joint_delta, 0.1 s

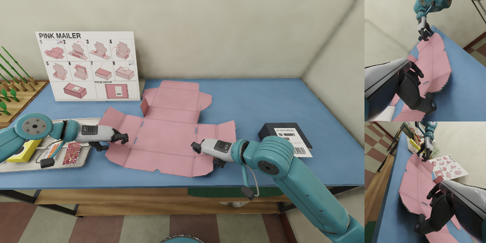R joints 21 31 -31 134 37 -70 -9, 416 -80 39, 20 11 -97, 52 83 21, 29, tips 15 16 107, 16 77 108, 6 43 74. L joints 35 64 -35 111 98 -50 -55, 460 235 40, 16 -17 -97, -25 94 -21, 30, tips 15 -16 107, 16 -77 108, 6 -44 74. Torso joints 214. Base. Head 0 50. Camera 185 0 503, 64 0 -76, 0 -100 0

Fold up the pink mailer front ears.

R535468482507485456525499t502501499i500499500m500500500 L522496496531476492555499t502499500i500500500 B500500500 E500500
